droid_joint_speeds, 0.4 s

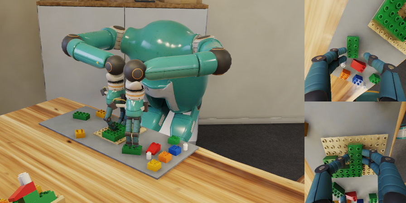R joints 121 32 -81 82 94 -85 -93, 518 44 36, -1 0 -100, -98 18 1, 25, tips 0 -21 144, 12 21 146, -12 21 146. L joints 115 57 -78 77 -85 88 -115, 616 182 58, 0 0 -100, -94 -33 0, 40, tips 0 29 145, 12 -29 146, -12 -29 146. Torso joints 327. Base. Camera 1432 666 552, -83 -43 -36, -47 88 3

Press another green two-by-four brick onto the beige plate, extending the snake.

[0.04, 0.03, 0.04, 0.04, 0.02, -0.03, 0.02, 0.92, 0.000, -0.024, 0.015, 0.000, 0.020, 0.010, 0.000, 0.020, 0.010, -0.03, -0.08, -0.01, -0.09, -0.03, -0.04, -0.02, 0.68, 0.000, 0.000, 0.000, 0.000, 0.000, 0.000, 0.000, 0.000, 0.000, 0.000, 0.000, 0.000, 0.000]
